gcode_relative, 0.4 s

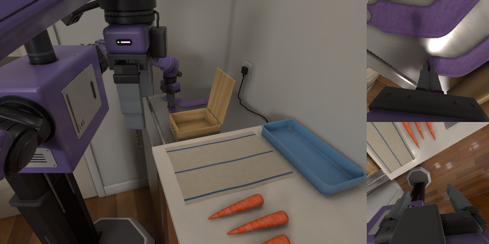R 344 -247 1284, 0 0 -100, 0 -100 0, 94. L 345 446 903, 0 0 -100, 76 -65 0, 4. Base. Camera 414 -557 1455, 0 83 -56, 100 0 0

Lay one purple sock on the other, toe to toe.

T2 G91 G1 X47.2 Y-39.0 Z65.3 A0.0 B0.0 C0.0 S5.3
